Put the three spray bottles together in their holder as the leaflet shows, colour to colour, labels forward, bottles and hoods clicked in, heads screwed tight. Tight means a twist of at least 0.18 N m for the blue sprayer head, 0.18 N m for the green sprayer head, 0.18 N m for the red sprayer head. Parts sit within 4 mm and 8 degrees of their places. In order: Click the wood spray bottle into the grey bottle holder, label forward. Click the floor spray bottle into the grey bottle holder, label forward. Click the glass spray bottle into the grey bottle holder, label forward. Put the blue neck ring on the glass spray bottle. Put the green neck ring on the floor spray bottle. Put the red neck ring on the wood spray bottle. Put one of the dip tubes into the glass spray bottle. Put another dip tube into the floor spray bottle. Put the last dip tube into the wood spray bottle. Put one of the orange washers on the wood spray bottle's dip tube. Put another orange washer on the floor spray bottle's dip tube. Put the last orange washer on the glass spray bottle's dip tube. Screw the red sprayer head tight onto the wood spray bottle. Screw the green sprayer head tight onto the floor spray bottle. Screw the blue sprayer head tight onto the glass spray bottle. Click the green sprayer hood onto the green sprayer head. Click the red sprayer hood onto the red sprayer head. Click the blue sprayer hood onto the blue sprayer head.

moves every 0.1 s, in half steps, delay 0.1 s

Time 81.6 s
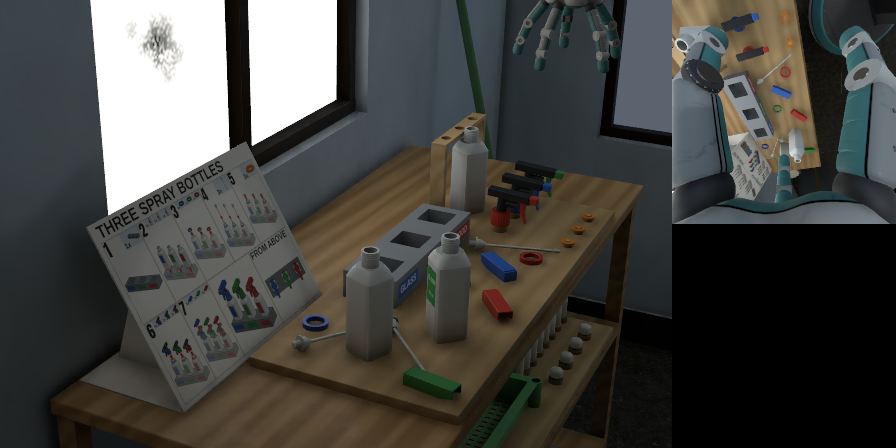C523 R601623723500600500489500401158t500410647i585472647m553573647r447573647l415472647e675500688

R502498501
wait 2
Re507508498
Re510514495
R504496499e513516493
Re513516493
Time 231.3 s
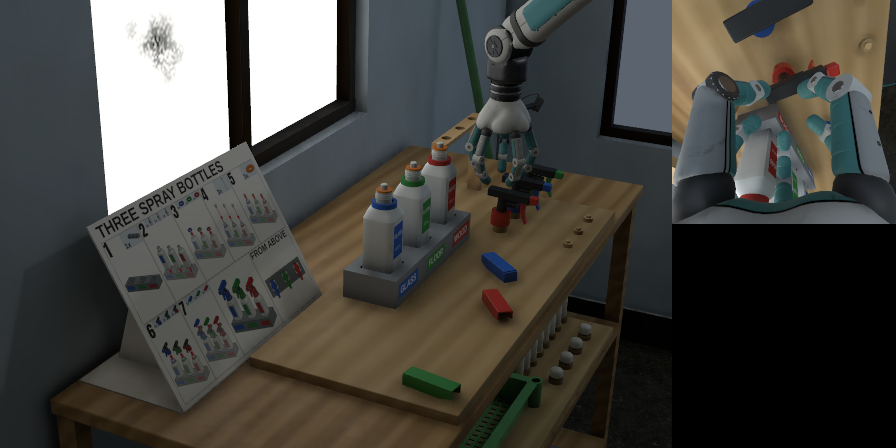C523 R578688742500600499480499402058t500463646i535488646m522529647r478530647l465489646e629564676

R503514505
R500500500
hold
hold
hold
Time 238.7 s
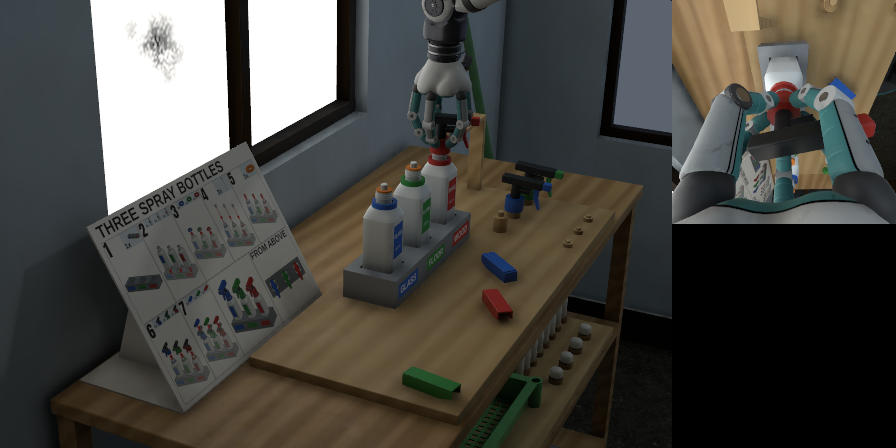C523 R547665729500600501500501400028t500477647i522493647m514518647r488517646l478493647e619564667

R504502499500602500500t500514493i479500489m485486490r514488491l521501489
R504502499500602500500i480500490m486487491r513489492l520501490
R503502499499602502500t500513493m486488491r512490492l519501490
R503502499499602502500t500513494i481500491
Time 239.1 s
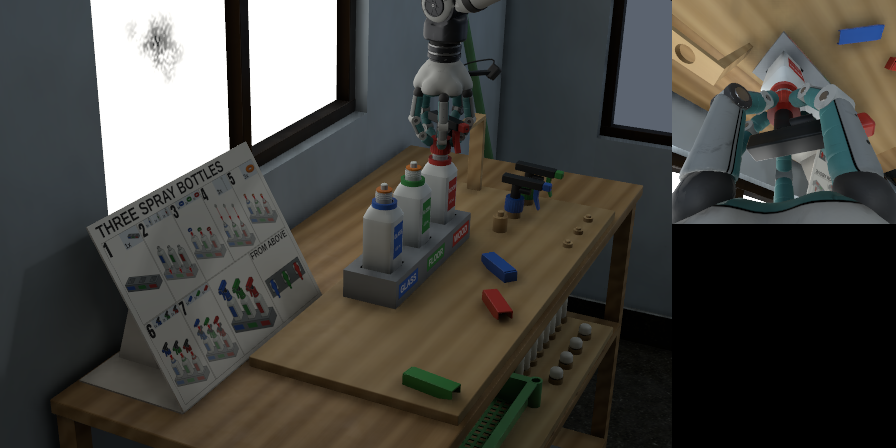C523 R547665729500600501424501435029t500477647i522492647m514518647r488517647l478492647e620564667

R504502501500604500500m486489492
R502502501500604500500t500512494r512491493l518501491
R503502499500602500500
R503502499499602502500
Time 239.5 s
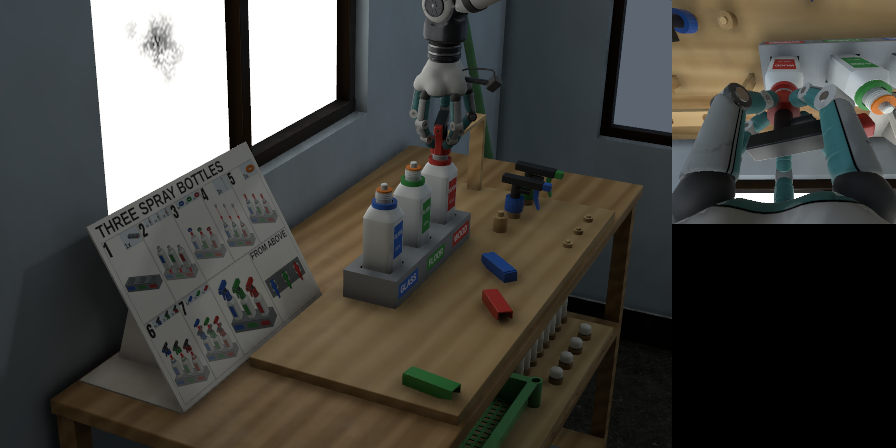C523 R547665729500600501400500508029t500477647i522492647m514518647r488517647l478492647e619564667

R503502499499602502500
R504502499500602500500
R503502499500602500500
R503502499500602500500
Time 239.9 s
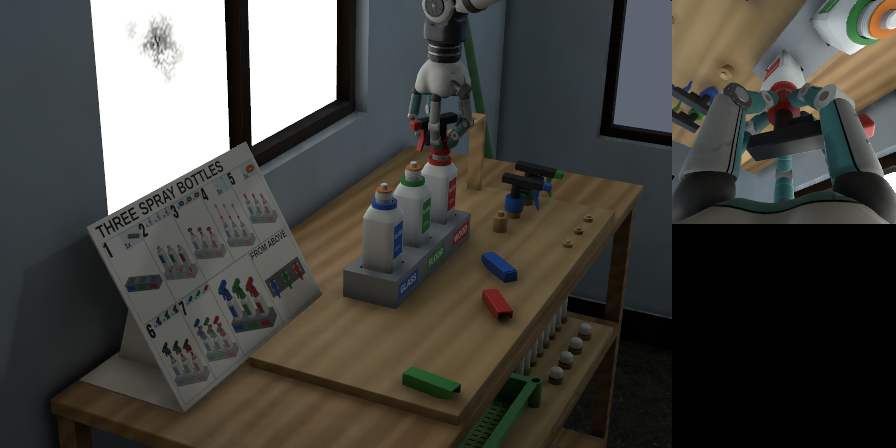C523 R547665729500600501427500568029t500477647i522492647m514518647r487517647l478492647e619564668

R503502499500602500500
R503502499499602502500i482500491m487490492r511491493l518502491
R503502499499602502500
R503502499500602500500
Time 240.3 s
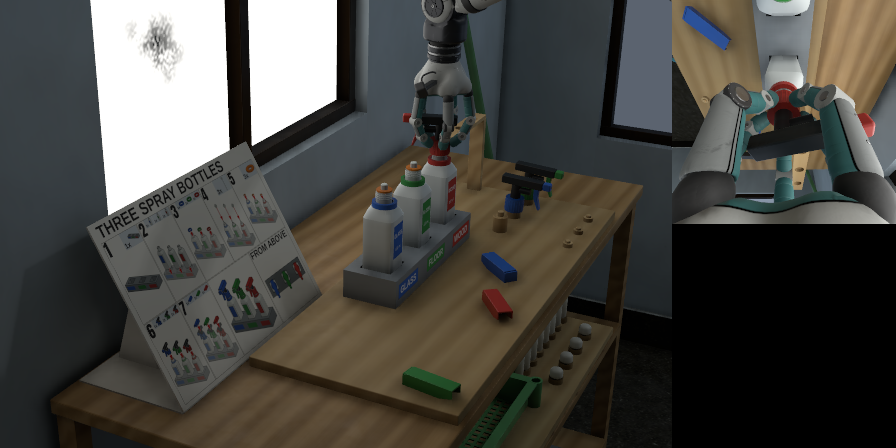C523 R547665729500600500496500600029t500477647i522492647m514518647r487517647l478492647e619564668

R503502499500602500500
R503502499500602500500
R503502499500602500500
R503502499500602500500r510490493
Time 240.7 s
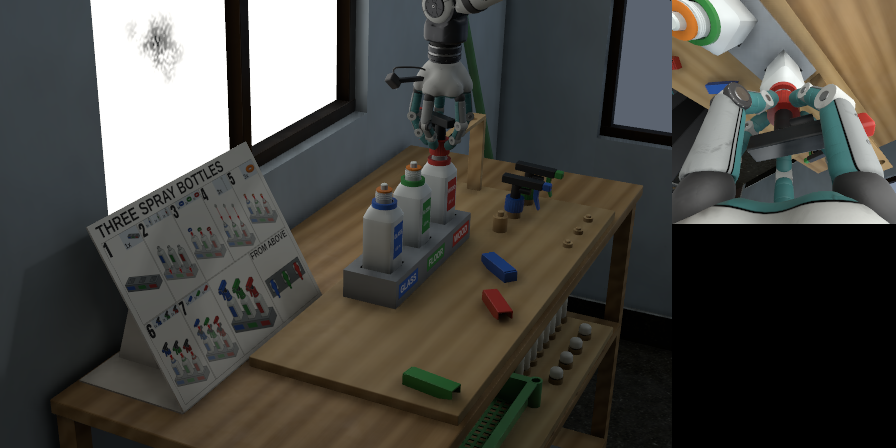C523 R547665729500600500567500575029t500477647i522492647m514518647r487517647l478492647e619564668

R503502499500602500500
R503502499500602500500
R503502499500602500500
R503502499500602500500
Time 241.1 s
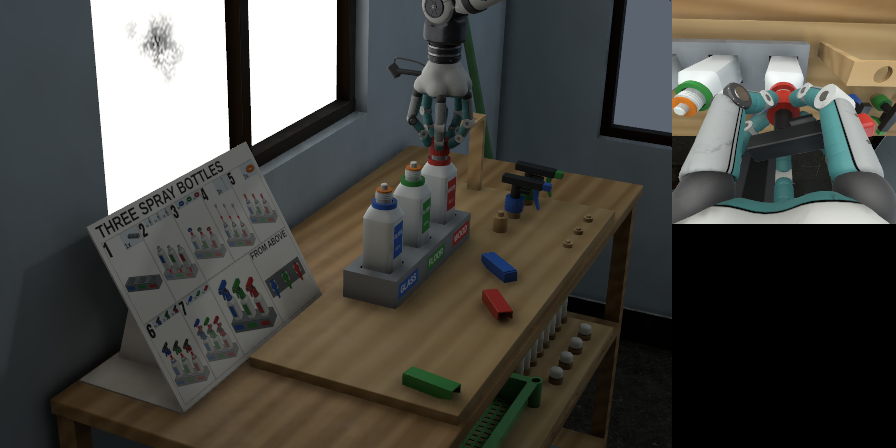C523 R547665729500600500600500507029t500477647i522492647m514518647r487517647l478492647e619565668

R502502501500582500500t500507497i490500496m493494496r506495496l510501495
R502502501500542500500t500501500i499500500m499499500r501499500l501500500
Rt500499500i501500500m500501500r500501500l500499500
R503502499500502500500m500501500l500499500
